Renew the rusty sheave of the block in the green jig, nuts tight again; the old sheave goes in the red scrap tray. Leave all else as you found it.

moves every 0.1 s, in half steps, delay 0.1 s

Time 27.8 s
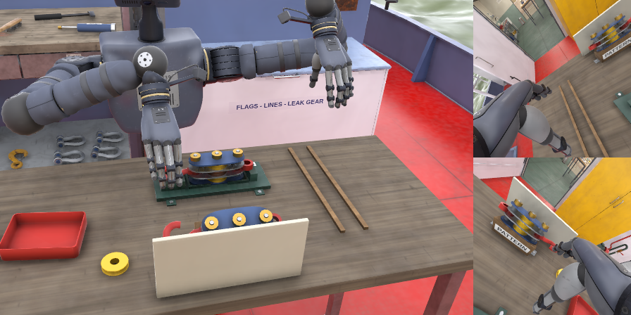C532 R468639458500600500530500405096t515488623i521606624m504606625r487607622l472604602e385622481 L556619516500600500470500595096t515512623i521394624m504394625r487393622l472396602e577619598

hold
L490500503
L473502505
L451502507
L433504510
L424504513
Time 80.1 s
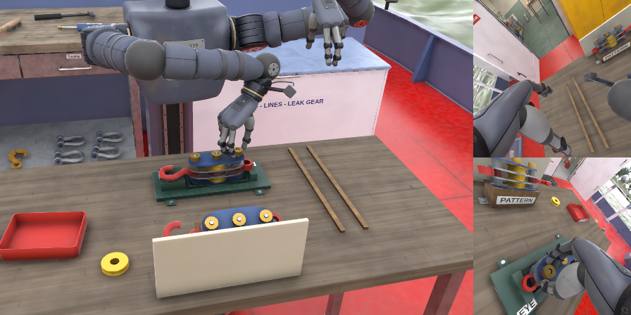C532 R505658508500600500420500439031t515524624i524570626m506570625r490540565l478539558e451595498 L554599532500600500465500594096t515512623i523394624m506394625r490460566l479461560e594592605

R500500500500612500500e517504511
R498500498500610500500
R498500498500610500500e487534483
R498500500500612500500
R498500500500612500500
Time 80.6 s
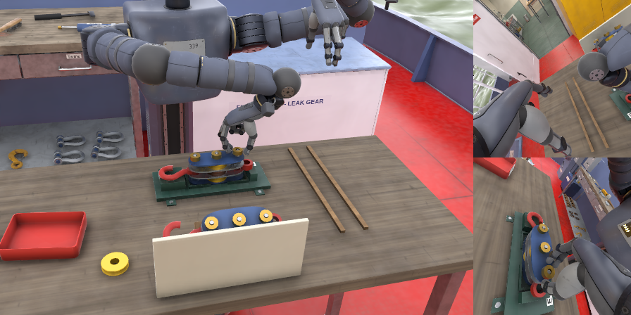C532 R505657508500600500407500537031t515524624i524570626m506570625r490540566l479539560e454598499 L554599532500600500465500594096t515512623i523394624m506394625r490460566l479461560e594592605

R498500500500612500500
R498500500500610500500e428498464
R498500500500610498500
R498498500498612498500
R498500500500612500500
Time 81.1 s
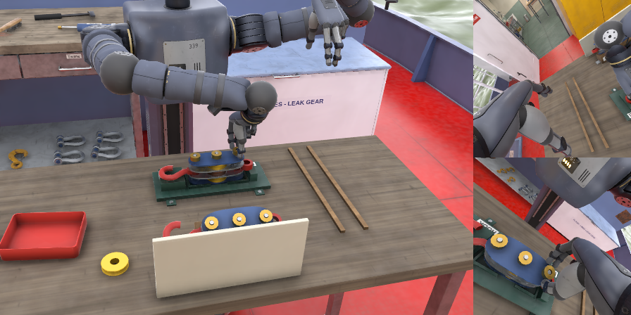C532 R505658508500600500484500599031t515524624i524570626m506570625r490540566l479539560e438600491 L554599532500600500465500594096t515512623i523394624m506394625r490460566l479461560e594592606

R498500500500612500500
R500500500498612498500e404454492
R500498502498612498500
R498498502500604498500
R498498504500564496500
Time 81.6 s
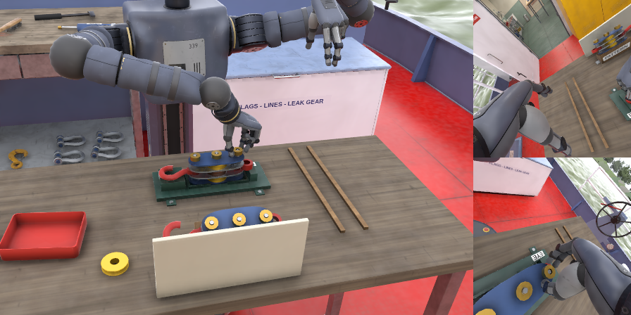C532 R505658508499600500577501564031t515524624i524570626m506570625r490540566l479539560e414590487 L554599532500600500465500594096t515512623i523394624m506394625r490460566l479461560e594592606

R498498502500524498500
R500500500
hold
Rt500504500i500495500m500496500
Rt500505500i500494500m500495500
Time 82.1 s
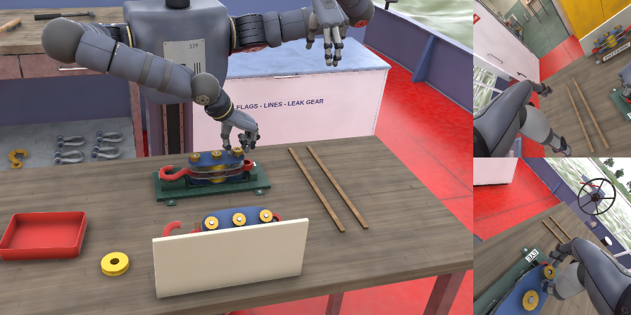C532 R505657508500600501588500548031t515524624i524570626m506570625r490540566l479539560e410583490 L554599532500600500465500594096t515512623i523394624m506394625r490460566l479461560e594592606

Rt500505500i500494500m500495500
Rt500504500i500493500m500495500
Rt500499500i500494500m500495500
Rt500502499i499497499m500499499
Rt501509498i499496498m500497498r500500499l500500499
Rt501515496i499495497m500496497r500500497l500500497
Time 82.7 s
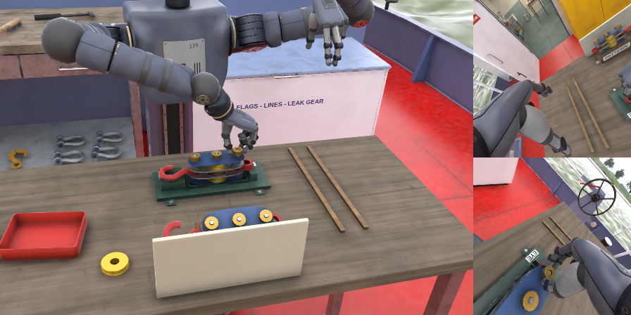C532 R505657509500600501588500548021t515527624i524562626m506564625r490540566l479539560e411583489 L554599532500600500465500594096t515512623i523394624m506394625r490460566l479461560e594592606

R498500500498494500500t501516496i499493498m500494498
R500500500498466500500r500500497l501500497
R500500500500436500500i498492498m500493498r500500497l501501497
R500500500502412500500
R502500500500400500500r500500497l500500498
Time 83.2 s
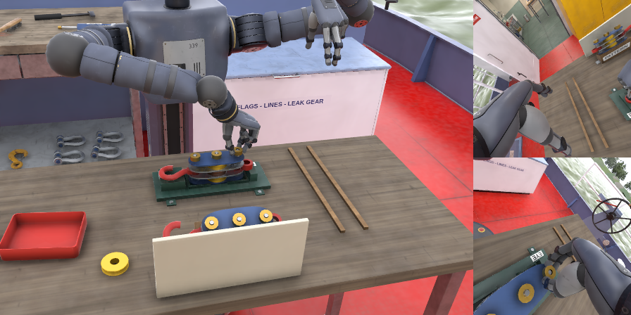C532 R504657508500600500568500573018t515530624i524562626m506564625r491540561l479540555e413590487 L554599532500600500465500594096t515512623i523394624m506394625r490460566l479461560e594592606

R502500500500394500500r499500497l500500498
R500500502500394500500
R500500502500394500500
R502500502498392500500r500501499l500501498
R502500502498392502500e588516535
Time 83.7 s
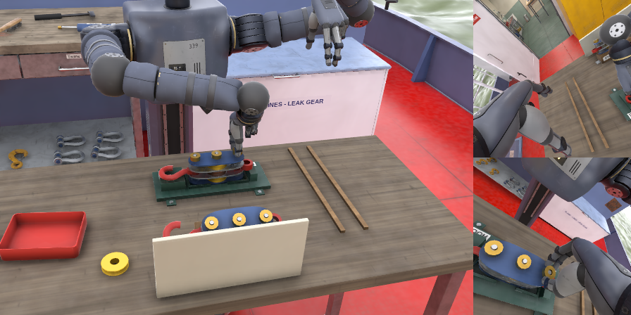C532 R505657508501600501478499598018t516529624i524562626m506563625r490540558l479540553e434601489 L554599532500600500465500594096t515512623i523394624m506394625r490460566l479461560e594592606

R500500502498394502500
R500500502498394500500t499514496r500501499l500501499
R500500502498394500500e550476533
R500500502498394500500e540458532
R500500502498392500500t498514496m500495498r500502499
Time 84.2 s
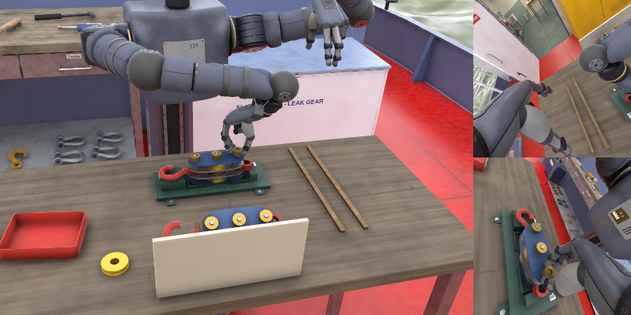C532 R505657508501600501407500537018t517529624i524562626m506562625r490541556l478542551e452601497 L554599532500600500465500594096t515512623i523394624m506394625r490460566l479461560e594592606

R500500502498392500500
R500502502498394500500
R500502502498394500500e486482495
R500500502498392500500
R500502502498392500500e463490480
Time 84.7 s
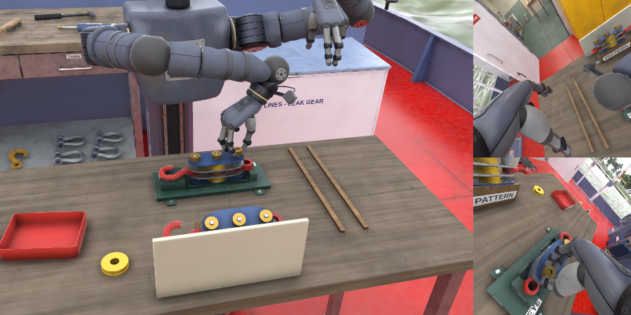C532 R505657508500600501417500444018t517529624i524562626m506563625r490543556l478542551e453593500 L554599532500600500465500594096t515512623i523394624m506394625r490460566l479461560e594592605

R498502502498392498500t497514496e450498471
R498500502500392498500e441480475
R498502502500392498500
R498502502500392500500
R498500502500392500500e408504467
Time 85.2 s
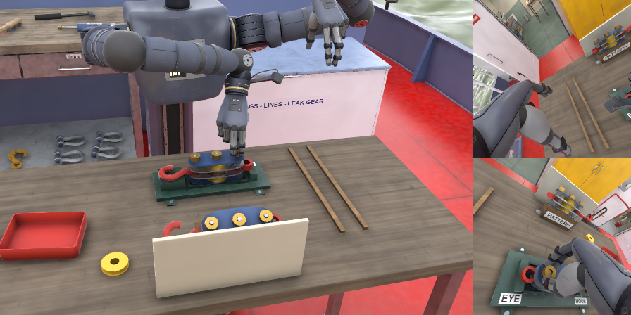C532 R505657508500600500500500400018t515530624i524562626m506563625r490543556l478542551e440589494 L554599532500600500465500594096t515512623i523394624m506394625r490460566l479461560e594592606

R496502500500394498500
R496502500500394498500
R496502500500392498500
R498500500500398498500
R498498500500436498500
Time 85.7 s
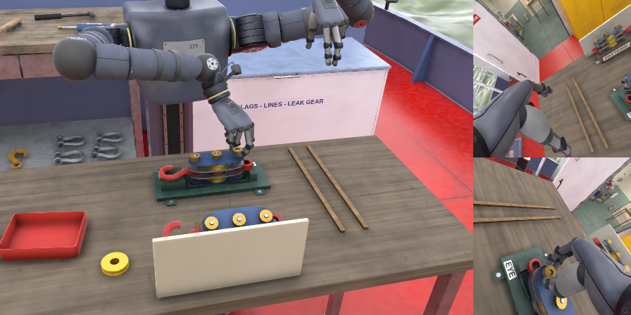C532 R505657509499600500583500444018t514530624i524562626m506564625r490543556l478542551e416592487 L554599532500600500465500594096t515512623i523394624m506394625r490460566l479461560e594592605

R498496498502476498500
R498492500
R498490500t501513496m500493497
R498492500
hold
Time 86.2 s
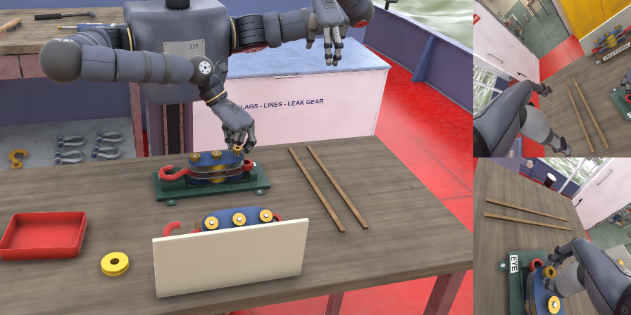C532 R505656508500600500592500460018t514530624i524562626m506564625r490543556l478542551e409593486 L554599532500600500465500594096t515512623i523394624m506394625r490460566l479461560e594592605

hold
hold
R500492500
R500484498500502500500
R503476488500518500500
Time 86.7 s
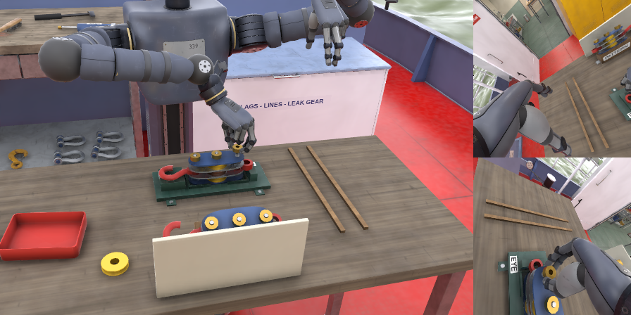C532 R505655508500600500592500460018t514530624i524562626m506564625r490543556l478542551e408592487 L554599532500600500465500594096t515512623i523394624m506394625r490460566l479461560e594592605

R505476476500538500500
R510486461500564500500e540474508
R515498447500584500500t502513496e561476512
R517506443498594500500
R515512443498598502500
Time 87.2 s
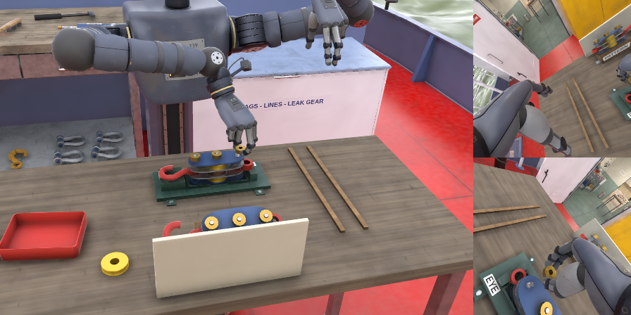C532 R507651499500600501560500420018t514530624i524562626m505564625r490543556l478542551e416587488 L554599532500600500465500594096t515512623i523394624m506394625r490460566l479461560e594592605

R513522449500598502500
R511536457500598500500
R508548460498598500500
R510550465498596500500e579560517
R510550467498592500500t503513497e567594512
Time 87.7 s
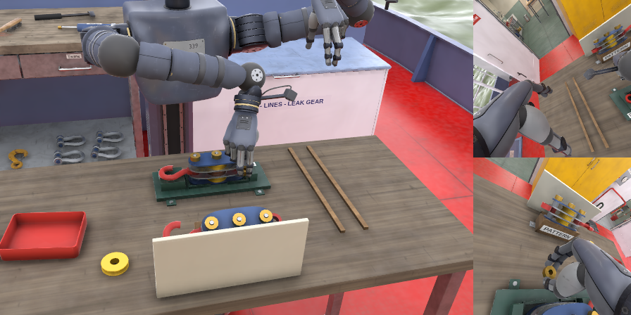C532 R510660486500600500474500403018t514530624i524562626m505564625r490543556l478542551e438591493 L554599532500600500465500594096t515512623i523394624m506394625r490460566l479461560e594592605

R508552472500582502500e557596515
R501558482500554502500
R500558494500522500500
R498548500498506500500e504542502 Le500500500
R498534500e498542500
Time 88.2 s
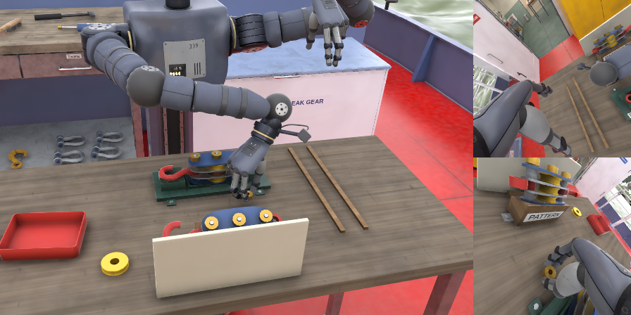C532 R512674481500600500430500428018t515529624i524562626m505563625r490543556l478542551e451610496 L554599532500600500465500594096t515512623i523394624m506394625r490460566l479461560e594592606

R500518500e496524500
Re498508500
hold
R500500500
Rt501510497i499494498m500495498
